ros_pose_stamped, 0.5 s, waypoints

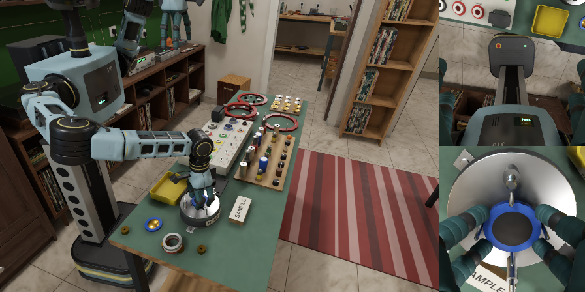R 543 -237 69, 0 0 -100, -58 82 0, 39, tips 19 -27 131, 19 28 131, -19 28 131, -19 -27 131. L 413 0 510, 0 0 -100, 0 -100 0, 112, tips 19 66 131, 19 -66 131, -19 -66 131, -19 66 131. Base. Camera 702 -811 680, -14 82 -56, 98 19 3
right_pose: {position: {x: 0.5425, y: -0.2371, z: 0.0687}, orientation: {x: 0.303, y: -0.953, z: -0.001, w: 0.000}}
right_gripper: {position: 0.0391}
right_thumb: {thumb_x: 0.0188, thumb_y: -0.0271, thumb_z: 0.1307}
right_index: {index_x: 0.0186, index_y: 0.0281, index_z: 0.1307}
right_middle: {middle_x: -0.0186, middle_y: 0.0282, middle_z: 0.1307}
right_ring: {ring_x: -0.0186, ring_y: -0.0274, ring_z: 0.1306}
left_pose: {position: {x: 0.4126, y: -0.0004, z: 0.5097}, orientation: {x: -1.000, y: 0.000, z: 0.001, w: 0.001}}
left_gripper: {position: 0.1117}
left_thumb: {thumb_x: 0.0186, thumb_y: 0.0661, thumb_z: 0.1310}
left_index: {index_x: 0.0186, index_y: -0.0661, index_z: 0.1310}
left_middle: {middle_x: -0.0186, middle_y: -0.0661, middle_z: 0.1310}
left_ring: {ring_x: -0.0186, ring_y: 0.0661, ring_z: 0.1310}
base: {forward: 0.0000, left: 0.0000, turn_left: 0.000}

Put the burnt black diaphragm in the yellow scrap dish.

right_pose: {position: {x: 0.5421, y: -0.2375, z: 0.1227}, orientation: {x: 0.303, y: -0.953, z: -0.001, w: 0.000}}
right_gripper: {position: 0.0242}
right_thumb: {thumb_x: 0.0187, thumb_y: -0.0225, thumb_z: 0.1299}
right_index: {index_x: 0.0186, index_y: 0.0212, index_z: 0.1292}
right_middle: {middle_x: -0.0186, middle_y: 0.0205, middle_z: 0.1292}
right_ring: {ring_x: -0.0186, ring_y: -0.0202, ring_z: 0.1292}
left_pose: {position: {x: 0.4120, y: -0.0003, z: 0.5099}, orientation: {x: -1.000, y: 0.000, z: 0.000, w: 0.001}}
